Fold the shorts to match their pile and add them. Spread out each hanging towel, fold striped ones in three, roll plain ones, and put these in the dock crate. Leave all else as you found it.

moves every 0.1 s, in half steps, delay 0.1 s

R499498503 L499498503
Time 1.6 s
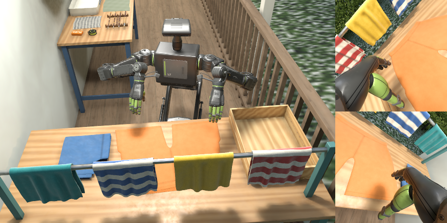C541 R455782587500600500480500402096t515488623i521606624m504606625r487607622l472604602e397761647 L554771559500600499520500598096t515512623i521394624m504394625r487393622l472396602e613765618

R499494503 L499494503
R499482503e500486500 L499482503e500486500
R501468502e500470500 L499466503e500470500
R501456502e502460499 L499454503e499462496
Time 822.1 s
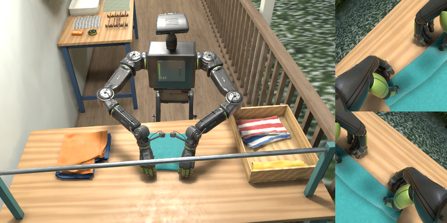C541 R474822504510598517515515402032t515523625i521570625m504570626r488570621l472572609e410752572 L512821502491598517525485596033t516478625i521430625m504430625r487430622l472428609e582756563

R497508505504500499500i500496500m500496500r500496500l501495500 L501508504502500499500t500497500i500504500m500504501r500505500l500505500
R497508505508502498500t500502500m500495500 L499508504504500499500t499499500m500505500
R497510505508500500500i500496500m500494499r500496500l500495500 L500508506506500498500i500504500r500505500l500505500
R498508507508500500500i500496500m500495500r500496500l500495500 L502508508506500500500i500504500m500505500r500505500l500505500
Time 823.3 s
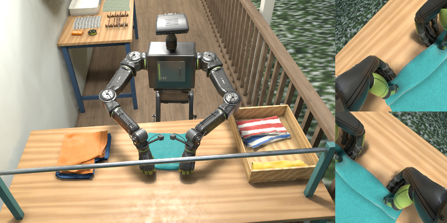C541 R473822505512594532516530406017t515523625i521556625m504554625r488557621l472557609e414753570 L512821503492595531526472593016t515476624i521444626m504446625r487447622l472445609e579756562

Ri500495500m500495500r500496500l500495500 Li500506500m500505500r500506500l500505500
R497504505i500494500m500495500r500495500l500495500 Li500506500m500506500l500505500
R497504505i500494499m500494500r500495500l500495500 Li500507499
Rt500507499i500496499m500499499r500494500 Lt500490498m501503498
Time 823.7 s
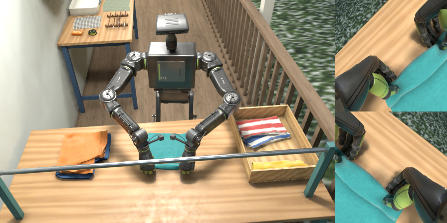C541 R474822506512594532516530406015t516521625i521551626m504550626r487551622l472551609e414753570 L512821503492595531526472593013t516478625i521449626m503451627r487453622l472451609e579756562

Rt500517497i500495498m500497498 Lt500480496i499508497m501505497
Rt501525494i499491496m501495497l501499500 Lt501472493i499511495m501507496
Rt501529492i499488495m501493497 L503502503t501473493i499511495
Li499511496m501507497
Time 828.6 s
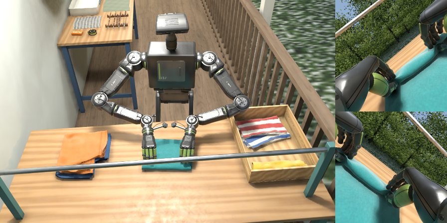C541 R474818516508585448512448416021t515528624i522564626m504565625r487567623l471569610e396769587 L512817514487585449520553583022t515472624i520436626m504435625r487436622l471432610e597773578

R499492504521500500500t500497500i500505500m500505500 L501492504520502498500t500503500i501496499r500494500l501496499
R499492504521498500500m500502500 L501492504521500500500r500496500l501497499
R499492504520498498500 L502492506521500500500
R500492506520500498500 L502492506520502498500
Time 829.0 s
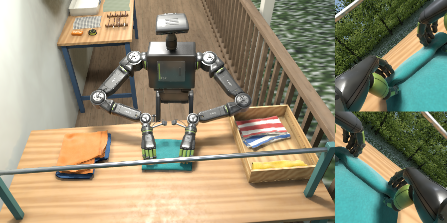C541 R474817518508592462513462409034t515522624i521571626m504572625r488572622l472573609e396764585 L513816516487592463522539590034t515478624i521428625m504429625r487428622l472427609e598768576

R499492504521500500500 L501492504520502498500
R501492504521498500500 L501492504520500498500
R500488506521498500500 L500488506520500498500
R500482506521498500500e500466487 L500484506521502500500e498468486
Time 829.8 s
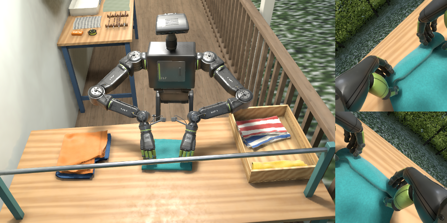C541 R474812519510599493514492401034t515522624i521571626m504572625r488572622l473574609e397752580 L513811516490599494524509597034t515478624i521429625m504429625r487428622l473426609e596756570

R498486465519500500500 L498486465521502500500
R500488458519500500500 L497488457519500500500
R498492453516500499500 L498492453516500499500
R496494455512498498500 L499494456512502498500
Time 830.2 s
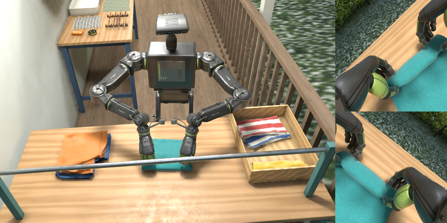C541 R473810511510599508514507401034t515522624i521571626m504572625r488572622l473574609e403749575 L513809508490599509524494597034t515478624i521429625m504429625r487428622l473426609e589753565

R498496473506500500500 L499496475
L500496492
L501496502
L501496504500498500500
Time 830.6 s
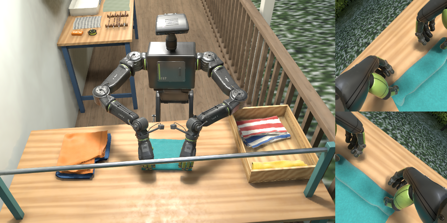C541 R473810506510599513514511402034t515522624i521571626m504572625r488572622l473574609e405748574 L512808503491599513525489596034t515478624i521429625m504429625r487428622l473426609e587752564

hold
L500498500500500500500
hold
hold
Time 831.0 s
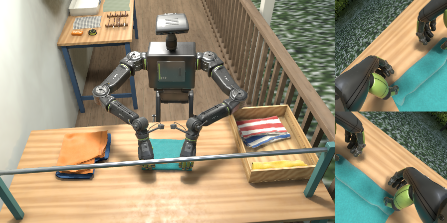C541 R473810506510599512514511402034t515522624i521571626m504572625r488572622l473574609e405748574 L512808504491599513525489596034t515478624i521429625m504429625r487428622l473426609e587752564

hold
Le499480496
Le498466494
Le496462493
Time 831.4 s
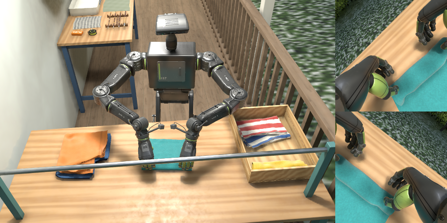C541 R473809506510599512514511402034t515522624i521571626m504572625r488572622l473574609e405748574 L512808504491599513525489596034t515478624i521429625m504429625r487428622l473426609e587748563

Le494468494
hold
hold
hold
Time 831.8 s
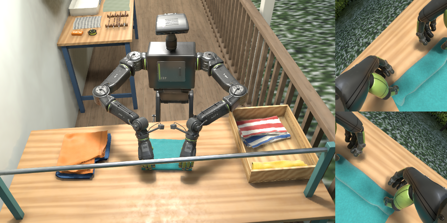C541 R473810506510599512514511402034t515522624i521571626m504572625r488572622l473574609e405748574 L512808504491599513525489596034t515478624i521429625m504429625r487428622l473426609e586744563

R501500502 L501500502
R501508502502498499500 L499508504
R503516501 L497518505503500501500
R504522499504500499500 L497524503504500501500
R504528501506500498500 L497526503506500500500
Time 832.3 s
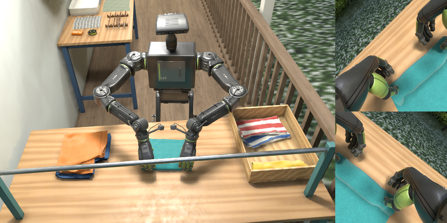C541 R473812506510598514515512402034t515522624i521571626m504572625r488572622l473574609e406750573 L512811504491598515525488596034t515478624i521429625m504429625r487428622l473426609e586746563

R503528501506500500500 L497528505506500498500
R503526501504500501500 L497528505504500499500
R503528501504500499500 L499528504504502501500
R501528504 L499526504
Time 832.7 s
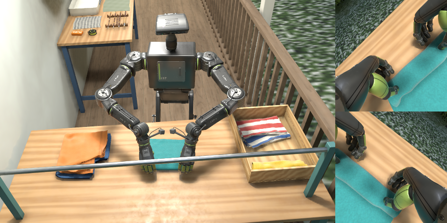C541 R474819506511598518515517403034t515522624i521571626m504572625r488572622l473574609e409754573 L511818505491598519525484595034t515478624i521429625m504429625r487428622l473426609e583750562

R501528504 L499528504
R501528504 L499526504
R499526504 L501522504
R497522503503500501500 L501520502
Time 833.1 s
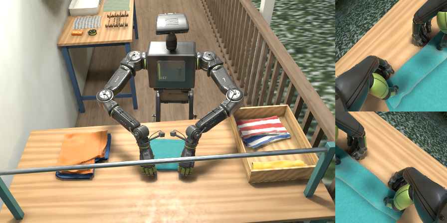C541 R474822505512598518515516403034t514522624i521571626m504571625r488572622l473574609e410755572 L511821505491598519526484595034t514478624i521429625m504429625r487428622l473426609e582752562

R497518503t501501501 L501516502t501500501m499500501
R497514503 L503514501t501499501m499499501
R497512503m499501501 L503512503
L503510503
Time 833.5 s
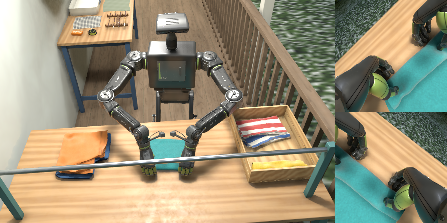C541 R474822505511597520516518403035t515521625i521571626m504571625r488572622l473574609e410755572 L511821504491598520526483595035t515479624i521429625m504430625r487428622l473426609e582752562

R499510504t501502500 Lm500498500
R499508504 L501508504t501498500
L501508504t501497500m500498500
Rt501503500m500501500 Lm500499500
Lm500501500
Rt500503500 L501508504
Lt500497500
R499508503
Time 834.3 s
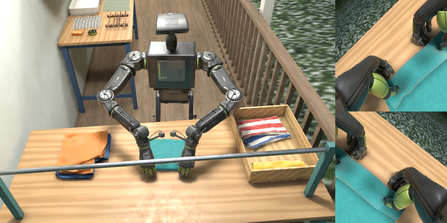C541 R474821505511597520515518403035t515522625i521571626m504572625r488572622l473574609e410755572 L511821504491598520526483595035t515478625i521429625m504429625r487428622l473426609e582752562

Rt500506500i500494500m500495500r500495500l500495500 L501508504502498499500t500494500i500503500m500505500r500505500l500505500
R499510504504500501500 L501508504504498499500
R497510505507500502500t500501500i500494500m500495500r500495500l500495500 L501508504504500499500t500499500i500503501m500505500r500506500l500505500
R497510505509500501500i500494500m500495500r500495500l500495500 L503508503506500498500i500503501m500505500r500506500l500505500
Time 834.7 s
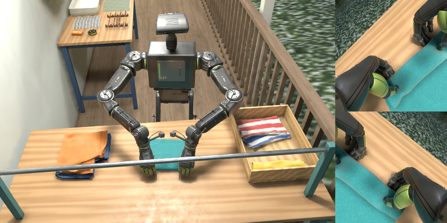C541 R474822506511597523515522404027t516523625i521565626m504566625r488567622l472568609e411755572 L512821505491597523525480595029t515477625i521431626m504434625r487434622l472432609e582751562

R497510505508500500500i500494500m500495500r500495500l500495500 L503508503508500498500i500504500m500505500r500506500l500505500
R497508505508500500500i500494500m500495500r500494500l500495500 L503508503508500498500i500506500m500505500r500506500l500505500
R498508507509500501500i500494500m500495500r500494500l500495500 L502506506508500500500t499500500i500506500m500505500r500506500l500505500
R498508507509500501500i500494500m500495500r500494500l500495500 L502506508508500500500i500506500m500505500r500506500l500505500
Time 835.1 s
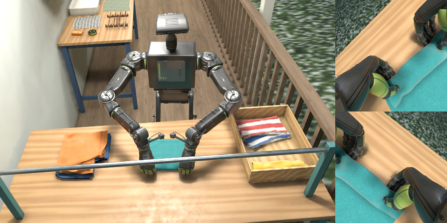C541 R474822506511595530515528405021t516523624i522559626m504560625r488559622l472562609e413755571 L512821505492595529525473593023t516477624i521437626m504440626r487442622l472438609e580752561

R498506507508500500500i500493499m500495500r500494500l500495500 L502506506506500498500i500507500m500506500r500506500l500505500
R497506505508500500500i499492499m500495500r500494500l500495500 L503506503506500498500i500507499m500506500r500506500l500505500
R497506503506500500500i499492499m500495500r500494500l500495500 L503504503506502500500i500508499m500506500r500506500l500505500
Ri499493499m500495500r500494500l500495500 Li500508499m500506499r500506499l500505500
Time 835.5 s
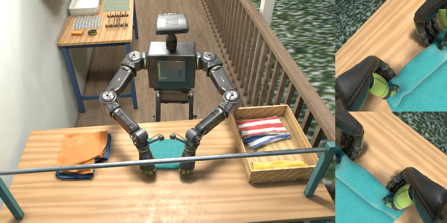C541 R474822506512593534516532407018t516521625i521554626m504555625r487553622l472556609e414755570 L512821505492594534525469592018t516478625i522443626m504446626r487448622l472444609e578752561

Ri500493498m500494500r500494499l501494500 L502504506502500499500m500506500r500505499l500505500
Ri500494498m501494499l501494500 L502504506i499506500m500506500l500505500
Rt499507499i500497499 Li499506499l501505500
R497504505t499516498i499494498m501498499
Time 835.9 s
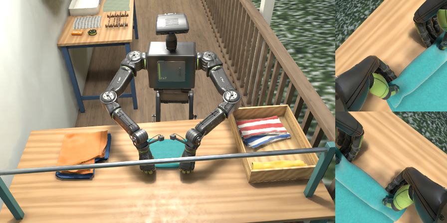C541 R474822506512593535516533407016t516519625i521550626m504550626r487548621l473550609e415755570 L512821505492594534525469591014t517479625i521449626m503451626r487453621l472450609e578752561

Rt500525495i499489496m500496498r500499500 Lt499487498m501504498
Rt501531492i498485494m500494497 Lt500478496i499508497m501506497
Rt501528492m500493497 Lt501471492i499512495m501507496
Rt501526492m501493497 Lt501472492m501507496
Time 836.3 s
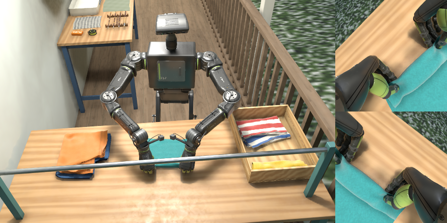C541 R474822506512593535516533407005t516528625i522547624m504549625r487547622l473549609e415755570 L512821505492594534525468591007t517474625i522452625m504453626r487453621l473452609e578752561

Rm501493497 Li499512495
Rt501525492m501493497 Lt500473492
R499504503498500501500t501526492m500492497 L501502497496500499500
R498502501494500502500 L500500494493500498500
R498496494489500504500 L500494485489500499500t500472491
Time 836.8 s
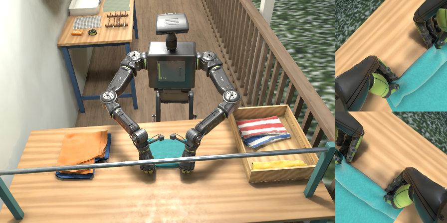C541 R474822506511594533516531406004t517528625i522547625m504548626r487547622l473549609e414755570 L512821504493594533525470592006t518475625i525455624m504453626r487453621l473452609e578752561

R498490486482500503500 L499488477484500501500
R499488484480500502500t501525492 L499486477481498500500
R498490486479500500500 L500488481479498500500
R498488486477502501500 L500488485478498503500
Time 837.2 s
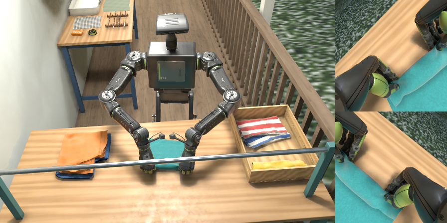C541 R474820502510597520515519403003t517530625i522547625m503548626r487547622l473549609e412754571 L511819499492598520525482595005t518474625i525454624m504453626r487453621l473452609e579751561

R498488486479502500500 L500488485480500502500
R497488484479500500500 L500486485479500500500
R498488486480500502500 L500488487479498500500e507494502
R499488490480502502500 L501488491480498502500
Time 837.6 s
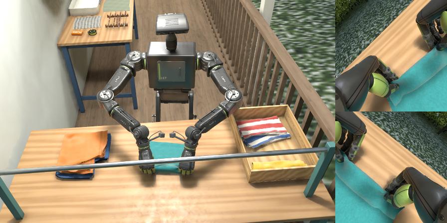C541 R473817497509600503514502401002t517530625i522548625m503548626r487547622l473549609e410754572 L511816494491600503524499597005t518473625i525454624m504452626r487453621l473452609e581750562

R500488494479502500500e489498505 L500486494480500502500
R499488496479502500500t501524492 L501488496482500502500
R499486496479502500500 L501488497479498500500
R500488500481500500500 L501488497479498500500
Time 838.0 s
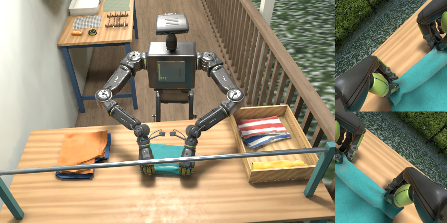C541 R473815495509599489513488402002t517531625i522548625m503548626r487547622l473549609e407755574 L511814493490599490523512596005t518473625i525454624m504452626r487453621l473452609e584751563

R500488500482500502500 L500488500480498502500
R499488503480502502500 L501490504480500502500
R500490508479502500500 L502492508481500500500t500474492
R502490512479500500500 L504490511481498500500
